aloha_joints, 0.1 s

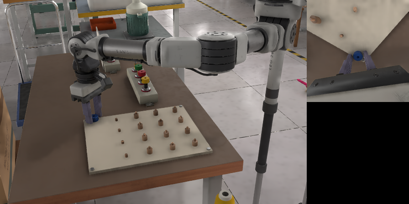R joints -41 96 93 83 83 88 4, 826 -2 14, 0 0 -100, 70 71 0, 34. Torso joints 586. Base. Camera 862 936 527, -21 -86 -46, -97 25 -4
[-0.719, 1.682, 1.623, 1.443, 1.449, 1.534, 0.063, 0.31, 0.586, 0.000, 0.000, 0.000]

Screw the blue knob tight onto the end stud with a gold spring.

[-0.718, 1.683, 1.624, 1.442, 1.449, 1.535, 0.063, 0.19, 0.586, 0.000, 0.000, 0.000]
